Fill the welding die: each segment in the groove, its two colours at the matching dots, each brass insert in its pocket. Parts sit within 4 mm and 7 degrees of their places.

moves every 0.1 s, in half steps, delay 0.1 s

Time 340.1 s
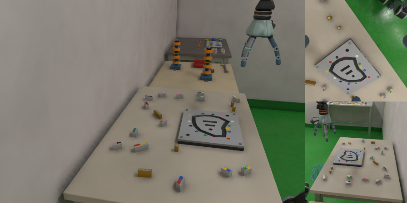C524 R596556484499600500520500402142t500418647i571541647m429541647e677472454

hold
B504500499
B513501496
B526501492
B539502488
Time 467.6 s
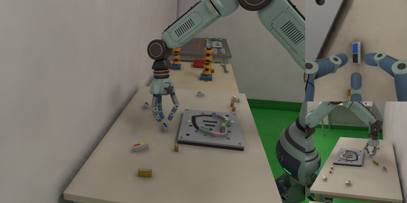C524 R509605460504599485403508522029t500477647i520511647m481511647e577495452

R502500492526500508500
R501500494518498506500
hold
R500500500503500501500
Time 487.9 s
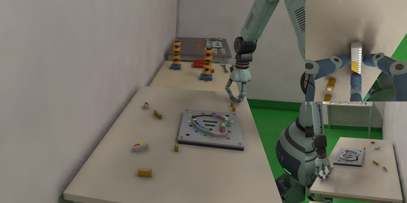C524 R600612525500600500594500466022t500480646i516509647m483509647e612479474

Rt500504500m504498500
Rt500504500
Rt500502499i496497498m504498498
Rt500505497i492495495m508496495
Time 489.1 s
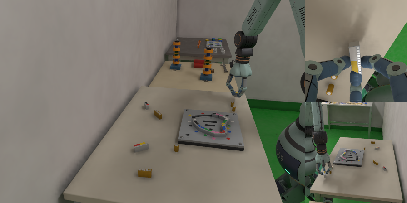C524 R599605524500600500596500471014t500484646i513507646m488506645e614476468

R442480451501424502500
R432492443499412503500
R429498438499404503500
R425500436499400503500
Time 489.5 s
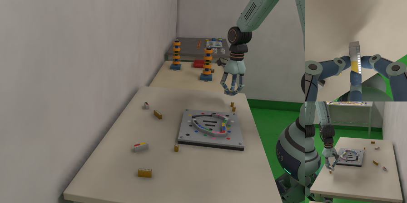C524 R585600512499600501595500532013t500484645i513507646m488506645e613474457

R427500439499404503500
R425500440499404503500
R424500439498402504500
R424500439498402504500
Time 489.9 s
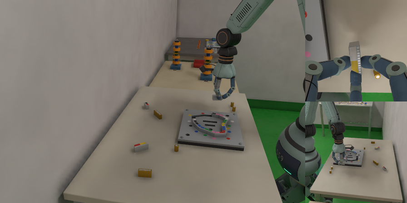C524 R569600499498600500550501586013t500484645i513507646m488506645e610474453

R423500437498400504500
R426502437497402502500
R425502440497404502500i487491492m510496495
R429504445497412502500
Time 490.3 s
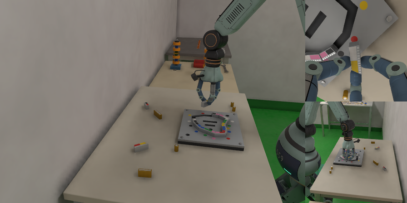C524 R553600485498600498478502598013t500484645i513507646m488506645e604476451

R439508451497422502500
R454510463497440502500
R471510476497460502500
R485508488498482501500
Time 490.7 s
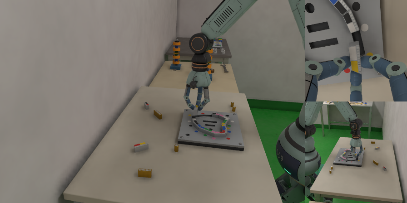C524 R541602475499600495433503574013t500484645i513507646m488507645e598479451

R495506496498494501500
R500504500
hold
hold
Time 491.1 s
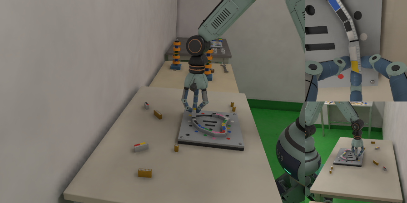C524 R540603474499600494429503570013t500484645i513507646m488507645e597480451

hold
R500500500501500502500
R501502502503498505500
R501506502503498505500
R503508501500498504500
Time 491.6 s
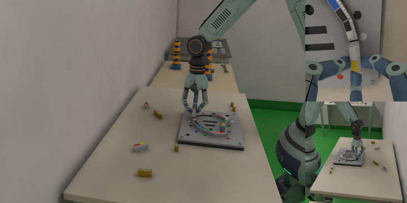C524 R540604474497600496428501570013t500484645i513507646m488507645e598479451

R500508500500498504500t501509496m509496496
R500508500
R500508500
R500508500t501509496i487490491
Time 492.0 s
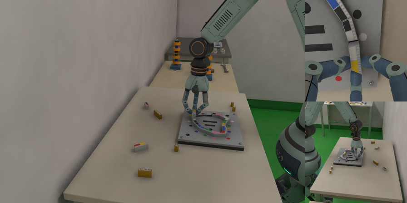C524 R540605474495600496428499569013t500484645i513507646m488507646e598479451

R500508500
R501508497
R501508497
R499508498
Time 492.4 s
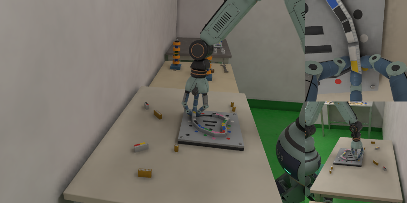C524 R540607474495600496428499569013t500484646i513507646m488506646e596480451

R500508500
R500506500
R500508500
R500508500t501509495m508497496
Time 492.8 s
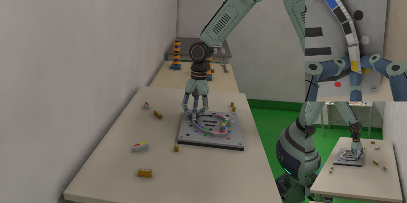C524 R540609474495600496428499569013t500484646i513507646m488506646e596481452

hold
hold
hold
hold
